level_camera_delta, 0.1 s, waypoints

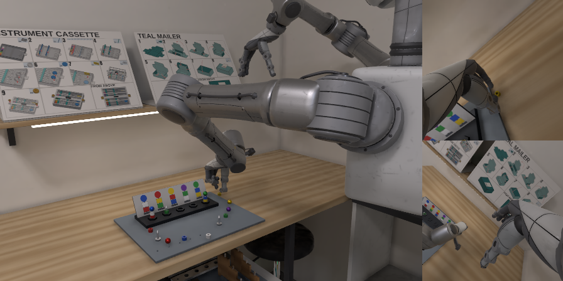R 151 45 1184, 0 100 0, -73 0 69, 104, tips 9 -10 133, 25 112 135, 7 113 135, -11 113 131. L 18 474 1213, -1 100 2, 52 2 -85, 10, tips 17 -32 123, 18 -70 124, 7 -47 80, -11 -44 71. Base. Camera 497, -1 23 97, 100 2 0

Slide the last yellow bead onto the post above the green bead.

R500500500500500500500t500500500 L501514499500500500499t500500500i500500500m500500500r500500499 B500500500
